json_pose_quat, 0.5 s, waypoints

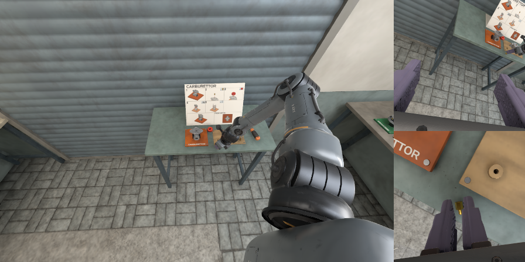R 282 -598 35, 31 -14 -94, -42 -91 0, 13. L 546 244 499, 24 -82 -53, -85 -44 30, 94. Base. Head -65 52. Camera 191 -68 862, 26 -56 -79, -91 -42 0
{"right": {"position": [0.282, -0.598, 0.035], "rotation": [0.035, 0.962, -0.210, 0.170], "gripper": 0.013}, "left": {"position": [0.546, 0.244, 0.499], "rotation": [0.356, 0.781, -0.392, 0.331], "gripper": 0.094}, "base": [0.000, 0.000, 0.000], "head": [-1.140, 0.908]}

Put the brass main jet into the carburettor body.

{"right": {"position": [0.294, -0.601, 0.017], "rotation": [0.036, 0.962, -0.210, 0.170]}, "head": [-1.138, 0.908]}
